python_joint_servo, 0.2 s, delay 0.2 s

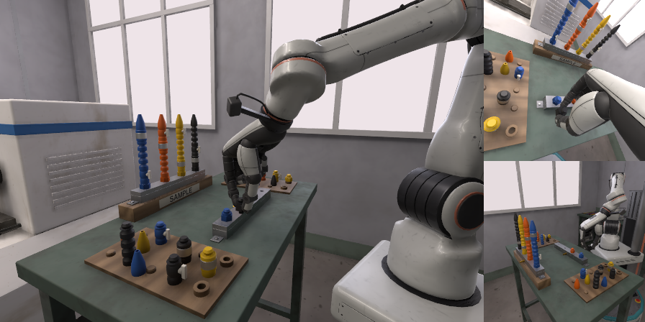R joints -58 -18 130 -58 69 66, 364 275 912, -1 1 -100, 99 -16 -1, 7, tips 21 47 176, 22 88 178, 9 63 92, -14 58 81, -31 59 73. Torso joints 352. Base. Camera -11 609 1108, 73 -65 -20, -66 -75 1
arm.servo_j([-1.006, -0.322, 2.270, -1.015, 1.204, 1.160])
arm.gripper.move(0.007)
arm.move_thumb(0.021, 0.047, 0.176)
arm.move_index(0.022, 0.088, 0.178)
arm.move_middle(0.009, 0.063, 0.092)
arm.move_ring(-0.014, 0.058, 0.081)
arm.move_little(-0.031, 0.059, 0.073)
torso.move(0.352)
base.move(0.000, 0.000, 0.000)

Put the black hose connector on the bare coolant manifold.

arm.servo_j([-0.732, -0.401, 2.313, -0.936, 1.073, 0.965])
arm.gripper.move(0.000)
arm.move_thumb(0.023, 0.064, 0.171)
arm.move_index(0.024, 0.071, 0.173)
arm.move_middle(0.009, 0.064, 0.089)
arm.move_ring(-0.015, 0.060, 0.080)
arm.move_little(-0.031, 0.060, 0.072)
